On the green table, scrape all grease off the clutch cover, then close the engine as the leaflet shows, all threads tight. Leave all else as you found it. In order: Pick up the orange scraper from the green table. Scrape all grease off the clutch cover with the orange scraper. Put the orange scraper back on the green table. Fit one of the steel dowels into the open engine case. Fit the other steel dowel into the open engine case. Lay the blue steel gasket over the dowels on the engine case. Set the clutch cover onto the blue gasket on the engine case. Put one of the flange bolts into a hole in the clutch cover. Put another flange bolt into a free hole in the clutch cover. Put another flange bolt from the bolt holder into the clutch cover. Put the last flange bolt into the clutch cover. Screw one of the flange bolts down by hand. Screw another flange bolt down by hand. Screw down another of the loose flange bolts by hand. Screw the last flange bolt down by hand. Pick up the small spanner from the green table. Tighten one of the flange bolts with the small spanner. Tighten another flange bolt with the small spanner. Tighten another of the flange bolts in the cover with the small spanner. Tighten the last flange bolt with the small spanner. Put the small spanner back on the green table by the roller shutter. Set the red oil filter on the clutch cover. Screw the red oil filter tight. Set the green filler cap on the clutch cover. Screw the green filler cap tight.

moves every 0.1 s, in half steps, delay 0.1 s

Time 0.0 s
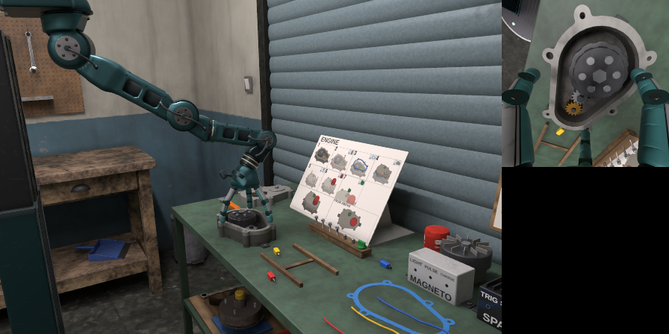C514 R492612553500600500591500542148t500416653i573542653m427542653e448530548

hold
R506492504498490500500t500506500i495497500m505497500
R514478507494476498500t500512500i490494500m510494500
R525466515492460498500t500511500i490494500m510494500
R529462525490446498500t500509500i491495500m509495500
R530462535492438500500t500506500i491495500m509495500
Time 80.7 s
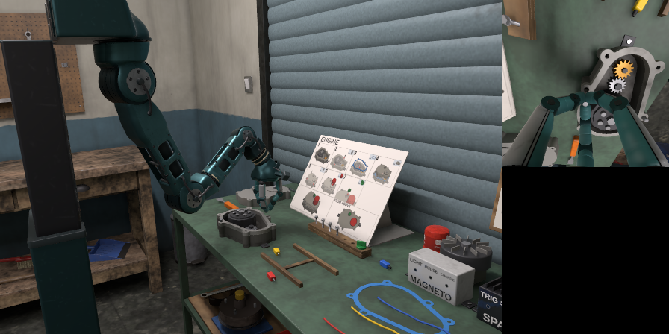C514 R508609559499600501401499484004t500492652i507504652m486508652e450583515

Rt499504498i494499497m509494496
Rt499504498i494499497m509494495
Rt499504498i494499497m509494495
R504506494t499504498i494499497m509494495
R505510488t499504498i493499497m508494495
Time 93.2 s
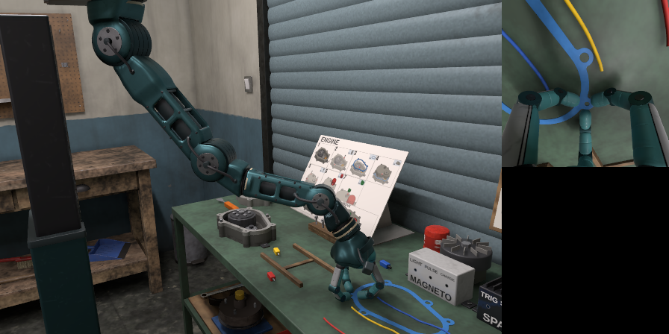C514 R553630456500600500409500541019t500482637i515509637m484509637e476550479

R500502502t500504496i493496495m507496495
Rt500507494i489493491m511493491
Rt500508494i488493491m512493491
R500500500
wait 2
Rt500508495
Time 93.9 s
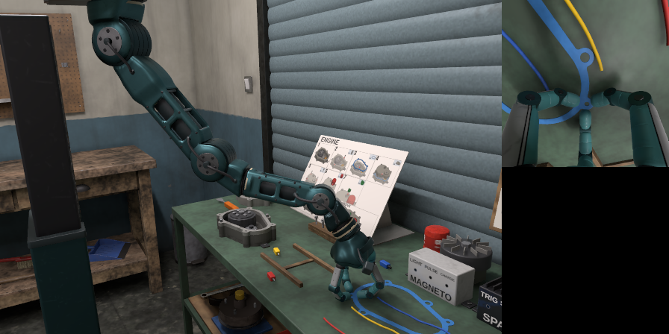C514 R553630456500600500409500541019t500482636i515509636m485509636e476550479

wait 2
R500498506
R499498512
R497496518502500502500
R497494520
R495488522506500502500
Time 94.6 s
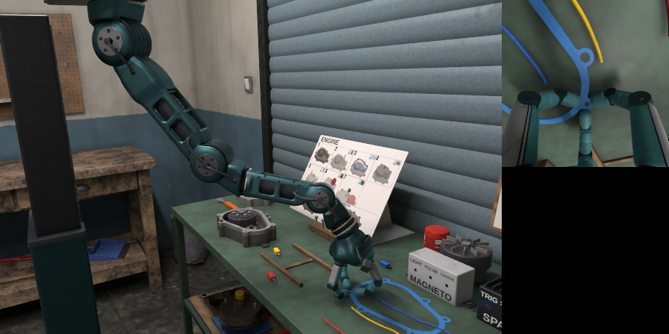C514 R552630459500600501409499541019t500482636i515509636m485509636e475551480

R491484526508500504500
R489482529510500506500
R487482529510500506500
R485480529510500506500
R481480531510500506500
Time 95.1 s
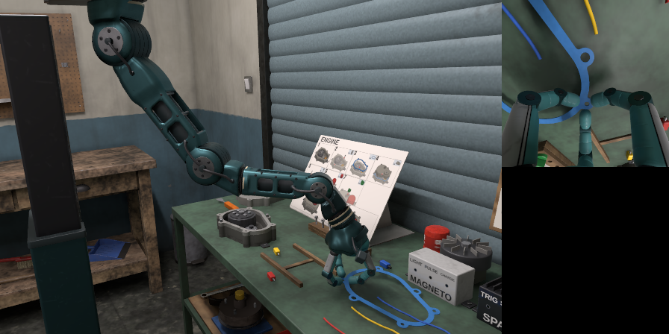C514 R550625467496600508409493541019t500482636i515509636m485509636e473553482

R478482533510500506500
R478484535510500506500
R474488537508500506500
R472492541506500504500
R470494544
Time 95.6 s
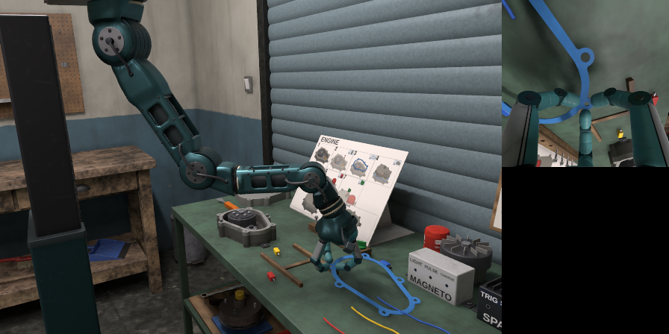C514 R543621477492598517409486540019t500482636i515509636m485509636e468556484

R470496544502500502500
R470498544
R472500545
R472500545
R472500545
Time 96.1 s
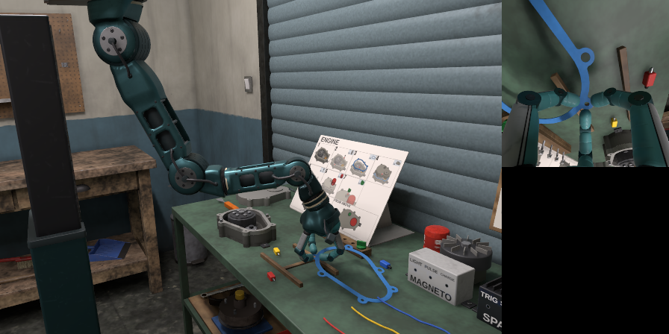C514 R535620490491598518410484540019t500482636i515509636m485509636e458561490

R472496545500500500500
R474492543498500498500
R476480539492500494500
R476470537486500493500
R478464537484500493500
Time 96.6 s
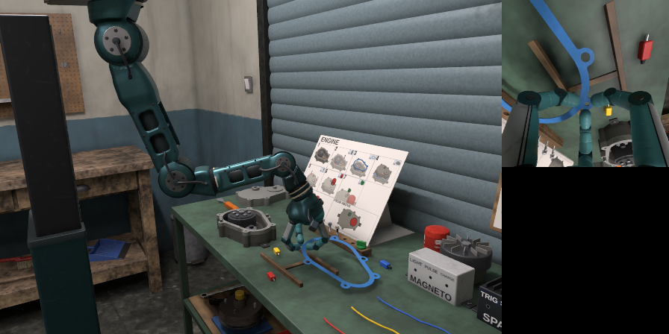C514 R529617500494599513409489541019t500482636i515509636m485509636e451563493

R478464535484500493500
R481470529486498493500
R485478523488498495500
R493486512
hold
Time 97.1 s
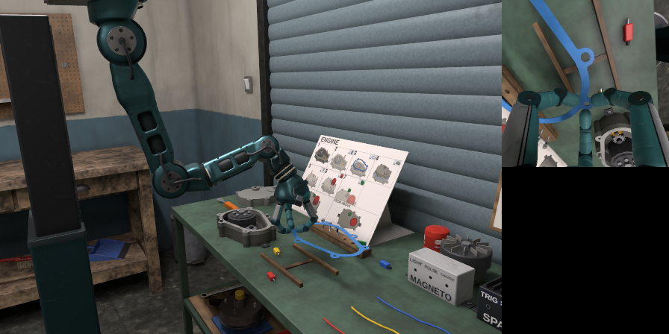C514 R524609508500600500409500541019t500482636i515509636m485509636e445565497

hold
hold
hold
R483500519
R464498540
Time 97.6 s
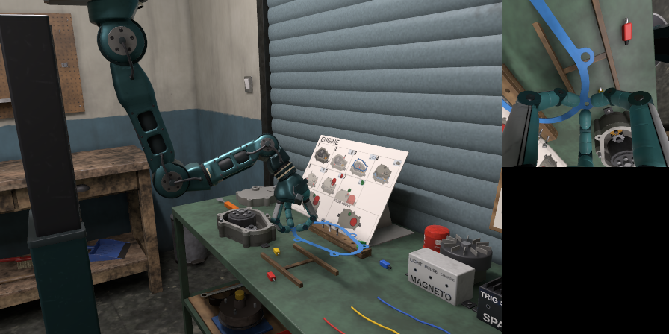C514 R524609508500600500409500541019t500482636i515509636m485509636e446565497

R451496554498500498500
R443494563
R439496567
R439496567
R439498565500498500500
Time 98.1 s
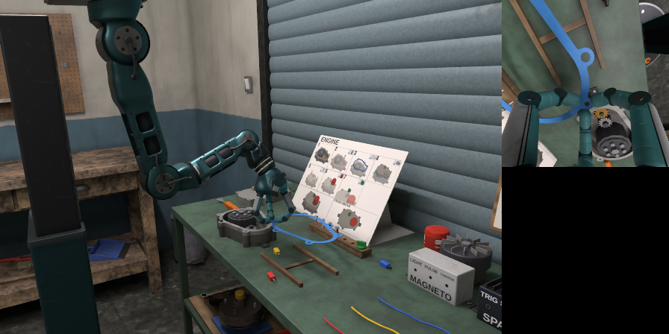C514 R509608524501600499409502541019t500482637i515509636m485509636e438566498

R441500565
R441502565
R443502563
R447502559500500500500
R451502554
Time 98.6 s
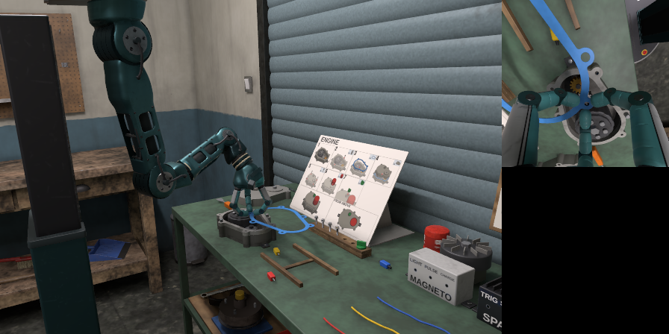C514 R494608541502600499408502540019t500482637i515509636m485509636e435566500

R451504554
R453504554
R451506554500498500500
R451506554
R451506554
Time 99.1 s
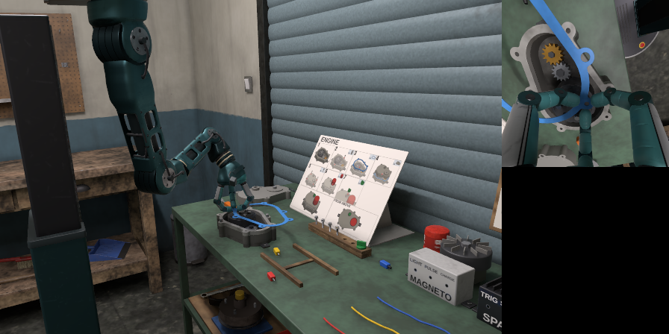C514 R480610556503600498408503539019t500482637i515509636m485509636e434566505

R452506552
R458506546
R466504536
R481502521
hold
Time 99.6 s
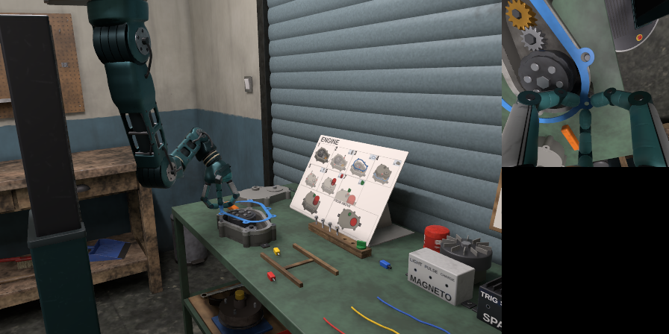C514 R469611568503600498408503539019t500482637i515509636m485509636e433564513

hold
hold
hold
hold
R500506500
R498514500500498498500
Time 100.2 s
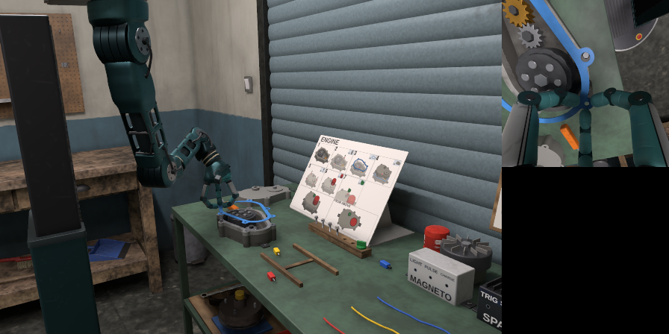C514 R469611568502600498408503539019t500482637i515509636m485509636e433564514

R498516498
R500514498
R500510498
hold
hold
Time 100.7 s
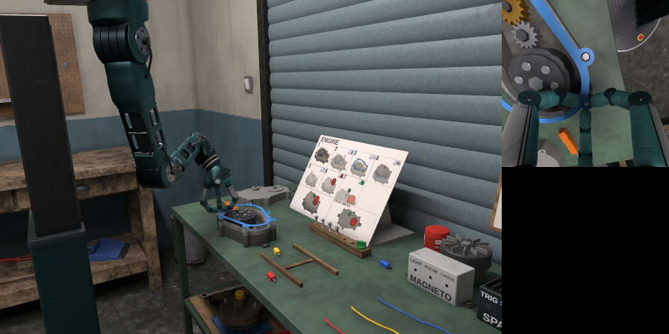C514 R469615568503600498408503539019t500482637i515509636m485509636e433564513

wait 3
R500498500500502500500
R500500500
R500502500
R500506500
R500508500
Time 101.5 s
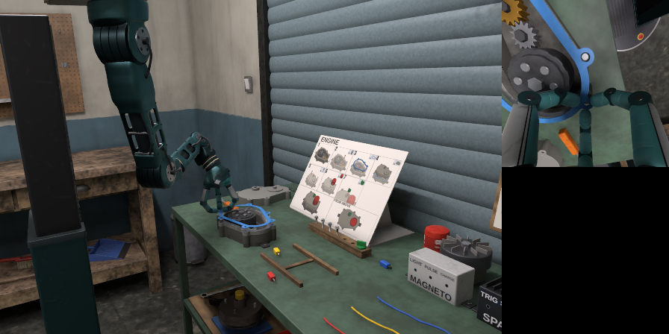C514 R469615568503600498408503539019t500482637i515509636m485509636e433564513

R500508498
R500508498
R500508500
R500506500
R500504500
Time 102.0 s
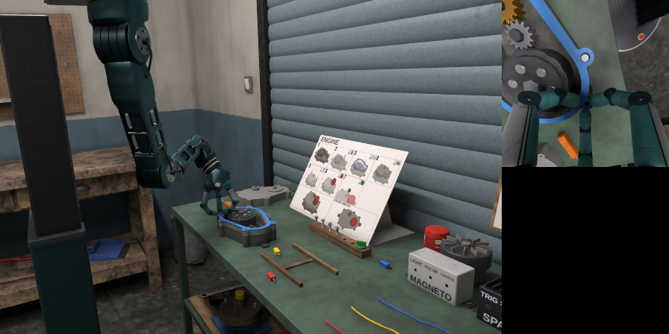C514 R469617568503600498408503539019t500482636i515509636m485509636e433564513

hold
hold
hold
hold
Rt500504498i493496496m506497496
Rt500500499i499500500m501500500
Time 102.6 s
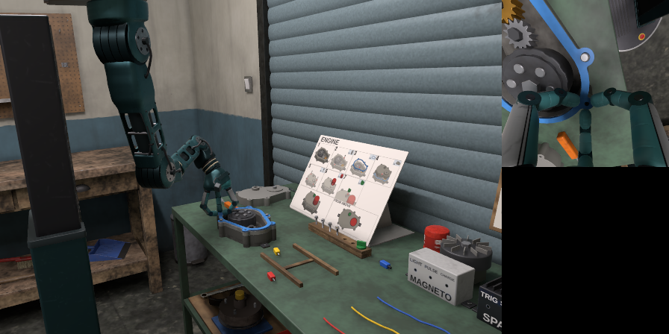C514 R469617568503600498408504539019t500482637i515509636m485509636e433564513

Rt500499500i501500500m499500500
Rt500498500i502501500m498501500
Rt500497500i503501500m497502500
Rt500496500i503502500m497502500
Rt500491500i505503500m495503500
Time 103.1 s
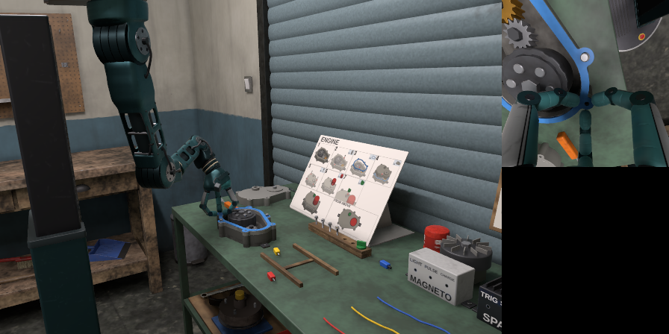C514 R469617568503600498408504539022t500481636i517510637m483510636e433564513

Rt500490501
Rt500490502
Rt500491503
Rt500492503
Rt500492504
R508492496t500491504
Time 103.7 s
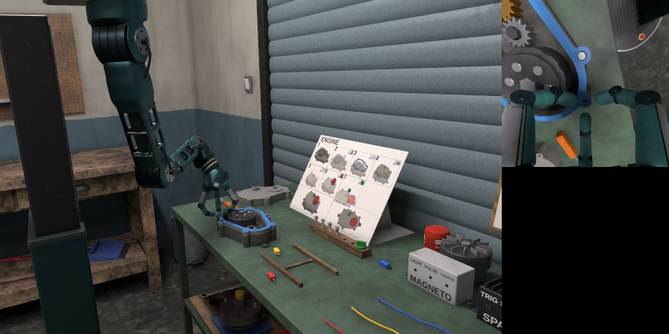C514 R468617569504600498408504539032t500476634i522513637m478513636e433564513

R508474496
R504460498t500496502
R500454500t500504499
R498464502t500506498
R498482502
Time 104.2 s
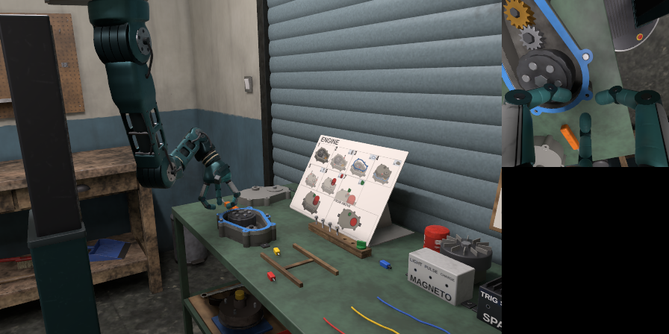C514 R469610568503600498408503539037t500469638i522513637m478513636e433564513

Rt500503499
hold
hold
hold
hold
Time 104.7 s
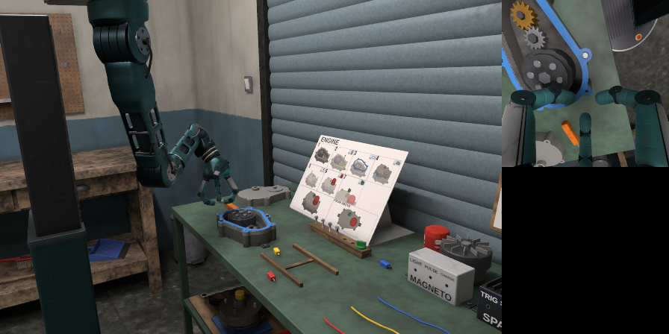C514 R469608568503600498408503539034t500475636i522513637m478513636e433564514

R500490500
R500482500
R500486500
hold
hold
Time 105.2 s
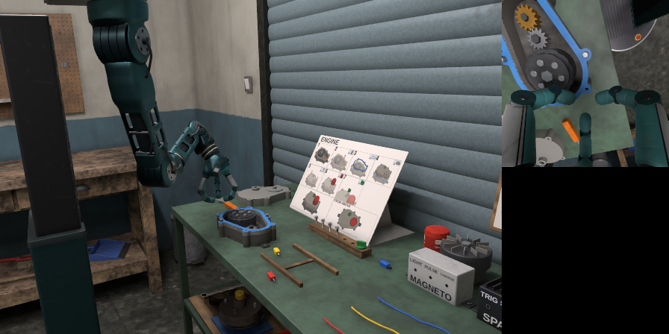C514 R469605568503600498408503539034t500475636i522513637m478513636e433564514

R500500500
Ri501500500
Rt500489506i509505506m491505506
Rt500462513i532519514m467519514
Rt500439507i552530509m448530509
Rt500436495i558534496m442534496
Rt500453486i541524489m459523489
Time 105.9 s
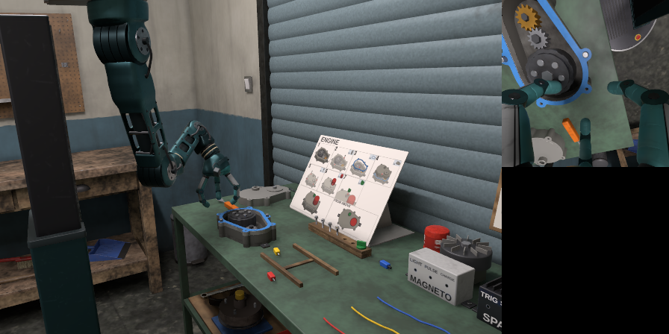C514 R469605568503600498408503539125t500427648i560535651m440535650e433564514

Rt500476489i525514488m475514488
hold
hold
R504492506504506500500t500504504i498499501m503498502
R511484517510512500500t500507506i495497502m505497503
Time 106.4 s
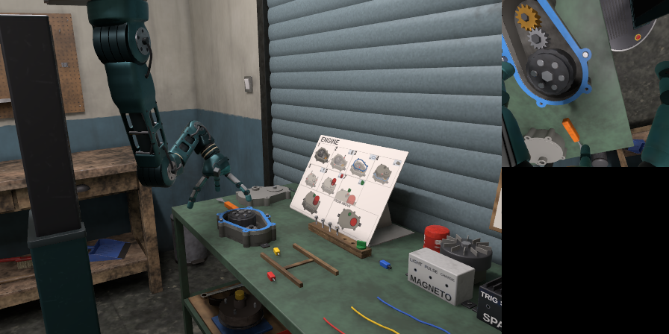C514 R469605568503600499408503540148t500392636i594554638m406554637e434564515

R522490543518526497500
R535500566526542499500t500504503i496498502m504498503
R544502580532550500500t500501501
R544498586536554500500t500506503i492495505m508495505
R542492584534556502500t500500499i499499501m499500499
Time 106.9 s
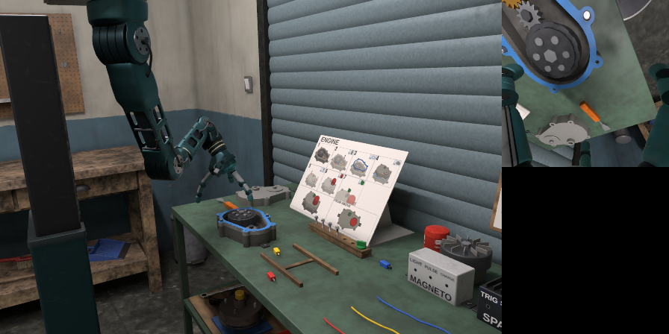C514 R477604584507598519427492567148t500399642i588551641m412551642e439559526

R540486578534556506500t500499499m500500499
R536482572532556506500t500497499
R531482567530556509500
R529480561529558511500
R529478557527558511500
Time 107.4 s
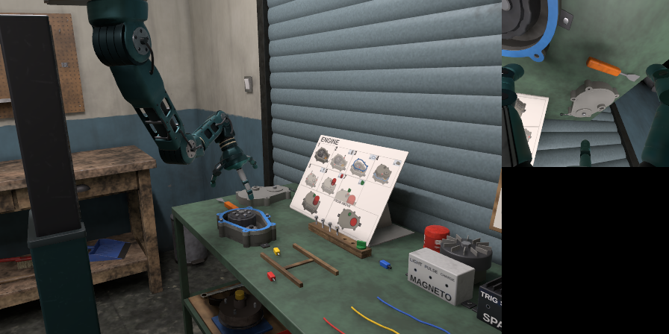C514 R487600603516590539466468588148t500399642i587550642m413550642e446552536

R525478551525558513500
R520480545523560515500
R518478539521560517500
R516476535521558517500
R514476533519558517500
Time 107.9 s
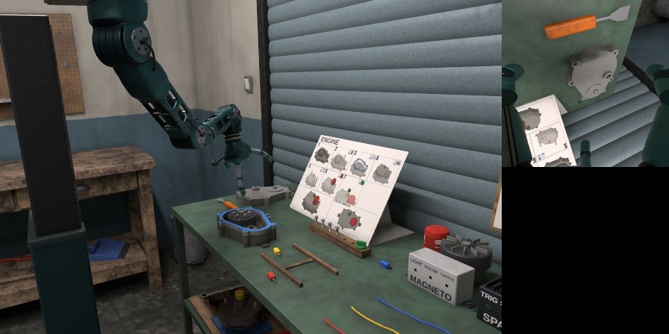C514 R493594617530584546521448583148t500399642i587550642m413550642e452543545

R511474529515560519500
R509470526513560521500
R509466524513560521500
R507464522511560521500
R507462520509560522500
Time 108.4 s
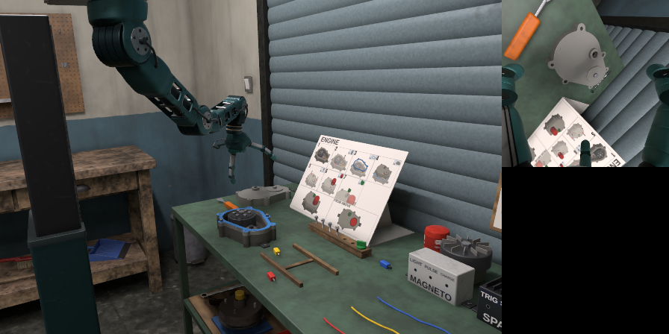C514 R496587624539584538568446549148t500399642i587550642m413550642e457534552

R505460518509560520500
R505456518509560520500
R505452516507560522500
R505450516507560522500
R505448516507560522500
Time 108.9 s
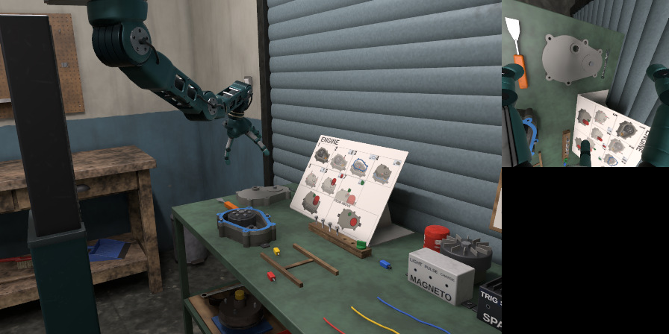C514 R498575629540589522592460498148t500399642i587550642m413550642e461524558

R505446516507562522500
R505444516509562522500
R505444516509560520500
R507442516507560520500
R507444516507562520500
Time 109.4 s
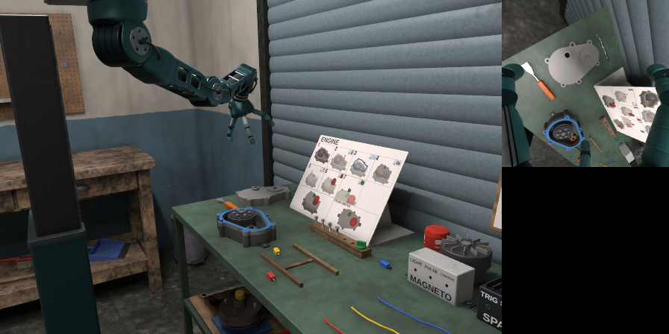C514 R499561633530595508581480444148t500399642i587550642m413550642e465514561

R507446516507562520500
R507448516509560520500
R507454516509560520500
R507462514507560520500
R504478510505548516500
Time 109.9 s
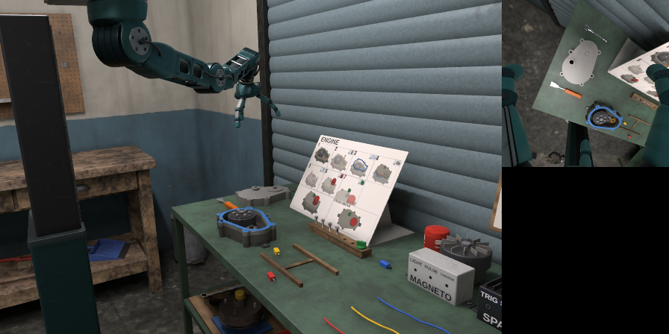C514 R500547637514599502539497408148t500399642i587550642m413550642e468504563

R502492508505534512500
R500500504502518506500
hold
R500500500500500500500
hold
